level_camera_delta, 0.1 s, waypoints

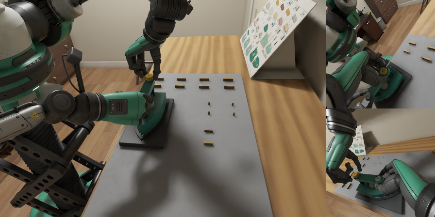R -86 322 469, 15 58 80, 98 -1 -18, 13, tips 15 27 124, 15 64 125, 7 45 63, -10 43 56, -22 42 51. L -69 298 573, 1 100 0, 80 -1 -60, 32, tips 15 -23 125, 24 -70 126, 6 -70 125, -10 -41 63, -22 -40 58. Base. Camera 442, -5 60 80, 100 9 0

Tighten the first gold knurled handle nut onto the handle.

R500500500500500500487t501520494i503482494m500500500r500499501l500500500 L500499501499444500499t500499500i500501500m500500500r500500501l501500501 B501499499
